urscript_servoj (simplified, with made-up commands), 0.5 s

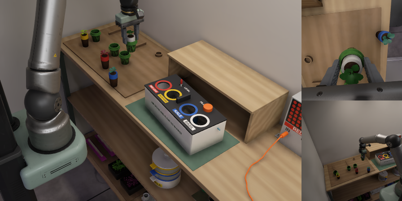R joints -38 22 -20 96 8 63 106, 512 194 191, 1 0 -100, -100 0 -1, 48. Torso joints 513. Base. Camera -201 -912 921, 46 62 -63, 80 -59 0
servoj([-0.6593, 0.3805, -0.3437, 1.6784, 0.1411, 1.0993, 1.8443])
rq_move(145)
set_torso([0.513])
set_base([0.000, 0.000, 0.0000])

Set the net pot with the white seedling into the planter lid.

servoj([-0.4929, 0.2653, -0.4083, 1.8194, 0.1165, 1.0759, 1.6118])
rq_move(150)
